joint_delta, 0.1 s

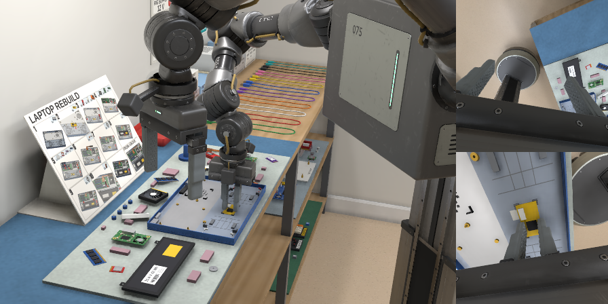R joints 56 70 -107 128 -53 -37 82, 247 -400 34, 0 0 -100, -82 58 0, 19. L joints 132 7 -137 100 -43 35 -160, 531 124 371, 0 0 -100, 34 -94 0, 110. Torso joints 842. Base. Camera 742 982 766, -31 -88 -37, -95 31 4

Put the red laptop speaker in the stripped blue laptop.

R521512507527465508527500 B500500500
